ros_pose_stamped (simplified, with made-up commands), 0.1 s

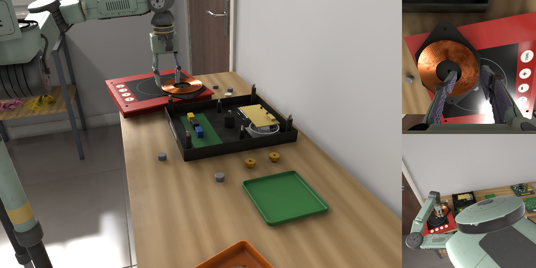R 662 8 73, 0 0 -100, -86 51 0, 52. Base. Camera 15 -794 441, 61 62 -50, 70 -72 -3
pose: {position: {x: 0.6617, y: 0.0081, z: 0.0728}, orientation: {x: 0.497, y: -0.868, z: -0.001, w: 0.000}}
gripper: {position: 0.0519}
base: {forward: 0.0000, left: 0.0000, turn_left: 0.000}

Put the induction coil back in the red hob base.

pose: {position: {x: 0.6603, y: 0.0084, z: 0.0607}, orientation: {x: 0.497, y: -0.868, z: -0.001, w: 0.000}}
base: {forward: -0.0001, left: 0.0002, turn_left: 0.000}
